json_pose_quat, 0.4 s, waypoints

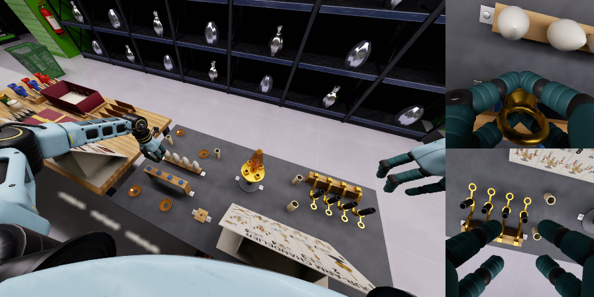R 340 -373 401, 0 0 -100, 0 100 0, 30, tips 19 -23 131, 19 23 131, -19 23 131, -19 -23 131. L 483 385 122, -2 -8 -100, -5 -100 8, 0, tips 20 5 129, 19 -6 130, -19 -5 130, -19 6 131. Base. Head 9 53. Camera 127 12 733, 60 9 -80, 15 -99 0
{"right": {"position": [0.340, -0.373, 0.401], "rotation": [0.001, 0.000, -1.000, -0.001], "gripper": 0.030, "thumb": [0.019, -0.023, 0.131], "index": [0.019, 0.023, 0.131], "middle": [-0.019, 0.023, 0.131], "ring": [-0.019, -0.023, 0.131]}, "left": {"position": [0.483, 0.385, 0.122], "rotation": [0.039, 0.999, -0.026, -0.007], "gripper": 0.000, "thumb": [0.020, 0.005, 0.129], "index": [0.019, -0.006, 0.130], "middle": [-0.019, -0.005, 0.130], "ring": [-0.019, 0.006, 0.131]}, "base": [0.000, 0.000, 0.000], "head": [0.154, 0.918]}

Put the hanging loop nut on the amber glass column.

{"right": {"rotation": [0.000, 0.000, -1.000, -0.001], "gripper": 0.029}, "left": {"position": [0.487, 0.294, 0.188], "rotation": [0.043, 0.968, 0.249, -0.002], "thumb": [0.019, -0.008, 0.123], "index": [0.019, 0.016, 0.118], "middle": [-0.019, 0.017, 0.117], "ring": [-0.019, -0.017, 0.117]}}
